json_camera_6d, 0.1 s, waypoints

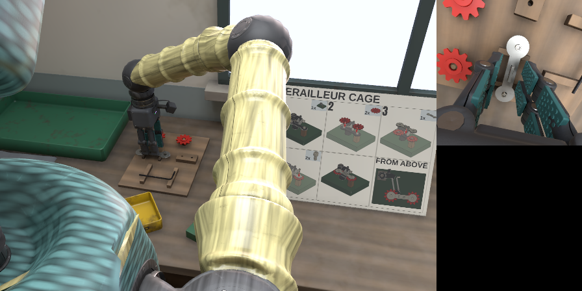R -193 -1 1369, 6 79 61, -22 61 -76, 30. Camera 897, -1 -78 -62
{"arm": {"position": [-0.193, -0.001, 1.369], "rotation": [0.974, 0.084, -0.212, -0.219, 0.608, -0.763], "gripper": 0.030}}

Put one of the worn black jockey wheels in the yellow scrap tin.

{"arm": {"position": [-0.193, -0.013, 1.353], "rotation": [0.974, 0.084, -0.212, -0.219, 0.607, -0.764], "gripper": 0.064}}
